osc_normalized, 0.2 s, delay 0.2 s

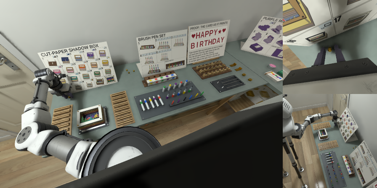R 800 336 8, 2 -1 -100, -19 -98 1, 30. Base. Camera 238 -24 638, 54 -19 -82, -33 -94 0

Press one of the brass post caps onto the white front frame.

[0.000, 0.000, 0.000, 0.000, 0.000, 0.000, 1.00, 0.000, 0.000, 0.000]
